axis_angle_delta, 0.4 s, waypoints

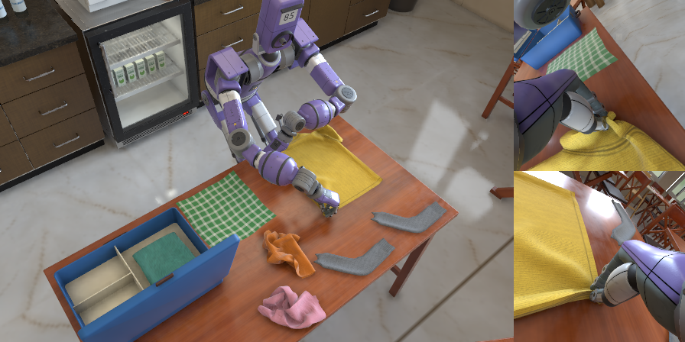R 710 -161 19, 2 2 -100, 62 78 2, 0, tips 15 37 125, 21 49 125, 4 47 126, -13 47 122. L 399 -199 18, 1 -3 -100, -8 100 -3, 0, tips 15 -38 126, 22 -53 126, 4 -52 127, -13 -47 122. Base. Camera 1343 -1045 1486, -49 41 -77, 61 79 3

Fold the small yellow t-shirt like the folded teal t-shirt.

right position: 0.0 0.0 -0.2; thumb: 0.1 1.6 -0.6; index: -0.1 -0.9 -0.3; middle: 0.0 -0.3 -0.2; ring: 0.0 0.0 0.0
left position: 0.0 0.0 -0.2; rotation: 0.05 0.92 0.39 0.1; thumb: 0.2 -1.8 -0.6; index: -0.1 0.9 -0.3; middle: 0.1 0.6 -0.3; ring: 0.0 0.0 0.0
base: 0.0 0.0 0.0
